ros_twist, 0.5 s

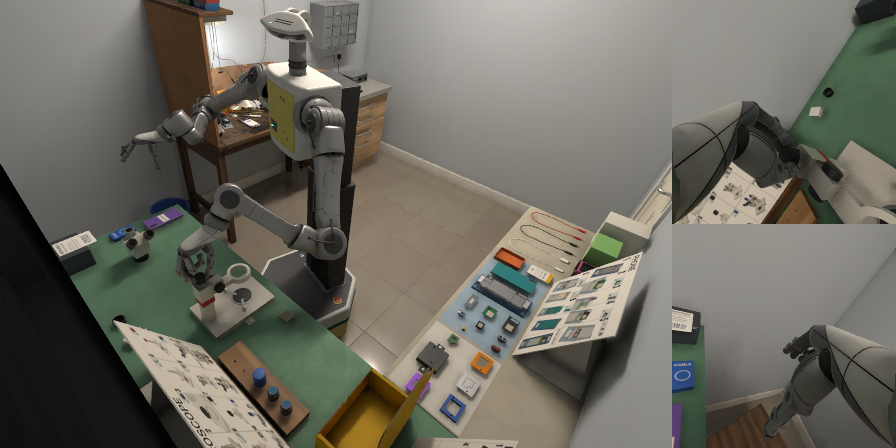R 603 -278 204, 35 -2 -94, 85 -42 32, 104, tips 9 -10 133, 25 112 135, 6 113 135, -11 113 131. L 578 421 203, 7 28 -96, -100 0 -7, 24, tips 15 -31 134, 26 -71 135, 7 -71 135, -11 -47 60. Base. Camera 673 1176 956, -46 -64 -62, -84 54 7

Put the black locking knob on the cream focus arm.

right_twist: {linear: {x: 0.000, y: 0.000, z: 0.000}, angular: {x: 0.00, y: 0.00, z: 0.00}}
right_gripper: {position: 0.104}
right_thumb: {thumb_x: 0.000, thumb_y: 0.000, thumb_z: 0.000}
right_index: {index_x: 0.000, index_y: 0.000, index_z: 0.000}
right_middle: {middle_x: 0.000, middle_y: 0.000, middle_z: 0.000}
right_ring: {ring_x: 0.000, ring_y: 0.000, ring_z: 0.000}
left_twist: {linear: {x: 0.000, y: -0.001, z: -0.020}, angular: {x: 0.00, y: 0.00, z: 0.00}}
left_gripper: {position: 0.009}
left_thumb: {thumb_x: 0.000, thumb_y: 0.000, thumb_z: 0.000}
left_index: {index_x: 0.000, index_y: 0.000, index_z: 0.000}
left_middle: {middle_x: 0.000, middle_y: 0.000, middle_z: 0.000}
left_ring: {ring_x: 0.000, ring_y: 0.000, ring_z: 0.000}
cmd_vel: {linear: {x: 0.000, y: 0.000}, angular: {z: 0.000}}
